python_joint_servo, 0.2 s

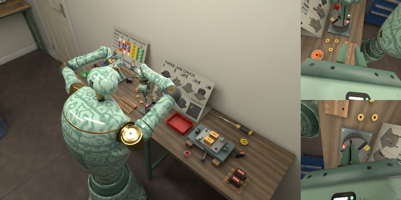R joints 114 3 -97 89 -108 102 -61, 446 53 152, 1 0 -100, 92 40 1, 5. L joints 70 76 -43 121 153 -92 -18, 396 230 231, 0 -71 -70, -100 0 0, 22. Torso joints 272. Base. Camera -298 -771 1212, 49 51 -71, 70 -72 -3
right.servo_j([1.986, 0.056, -1.685, 1.554, -1.890, 1.777, -1.062])
right.gripper.move(0.005)
left.servo_j([1.228, 1.332, -0.745, 2.113, 2.674, -1.599, -0.320])
left.gripper.move(0.022)
torso.move(0.272)
base.move(0.000, 0.000, 0.000)

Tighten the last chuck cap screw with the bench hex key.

right.servo_j([1.953, 0.057, -1.667, 1.549, -1.921, 1.793, -0.825])
right.gripper.move(0.000)
left.servo_j([1.229, 1.331, -0.746, 2.110, 2.676, -1.601, -0.319])
